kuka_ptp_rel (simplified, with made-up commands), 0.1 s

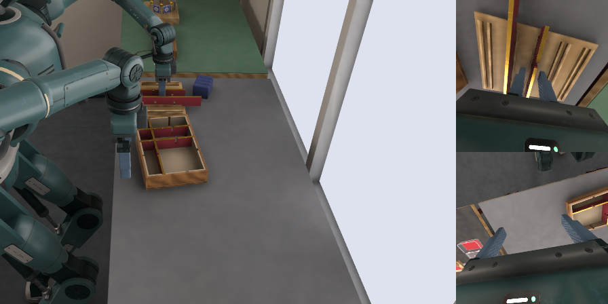R joints -13 120 31 130 -58 82 -131, 312 -275 249, 0 0 -100, 0 100 0, 110. L joints 99 63 -116 112 -94 72 -131, 409 300 37, 0 1 -100, -1 100 1, 26. Torso joints 354. Base. Camera 351 -1081 918, 17 76 -63, 99 -14 10

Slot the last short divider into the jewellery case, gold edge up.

L: GRIP(0.0)
